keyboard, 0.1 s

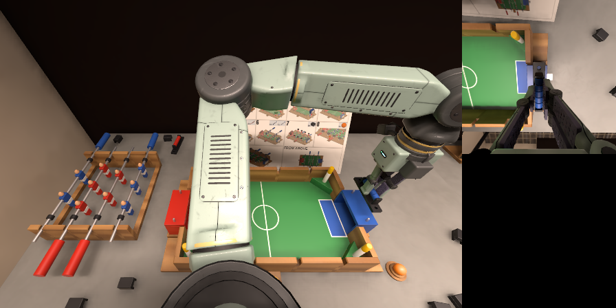R 347 397 267, 0 100 1, 100 0 0, 12. Base. Head 0 46. Camera 548, 0 72 69, 100 0 0

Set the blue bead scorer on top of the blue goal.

> a2 f3 s3 x12
